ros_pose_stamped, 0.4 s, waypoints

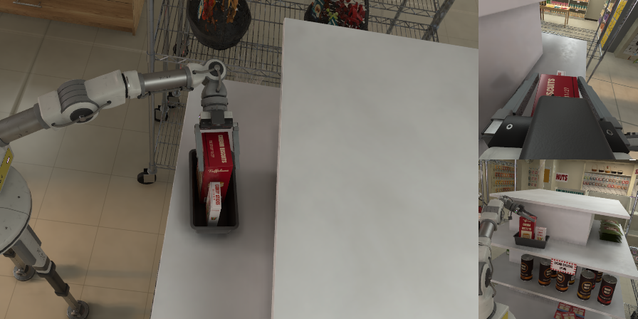R 687 67 1333, 20 -90 -39, -98 -22 0, 80. Camera 637 -593 2410, 8 54 -84, 99 8 14
pose: {position: {x: 0.6865, y: 0.0669, z: 1.3331}, orientation: {x: 0.649, y: -0.521, z: 0.432, w: 0.347}}
gripper: {position: 0.0797}

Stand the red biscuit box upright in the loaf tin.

pose: {position: {x: 0.6654, y: 0.0550, z: 1.3807}, orientation: {x: 0.603, y: -0.484, z: 0.494, w: 0.397}}
